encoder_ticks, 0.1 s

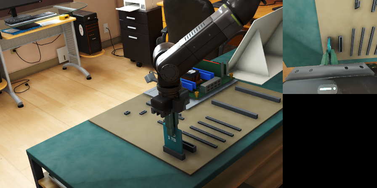R joints -47 36 90 0 54 48, 433 304 96, 0 0 -100, -1 -100 0, 6. Torso joints 475. Base. Camera -230 970 670, 69 -58 -43, -68 -73 -10
1514,2458,3071,2048,2662,2590,6,475,0,0,2048

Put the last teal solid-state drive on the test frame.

1514,2455,3069,2049,2666,2589,0,475,0,0,2048
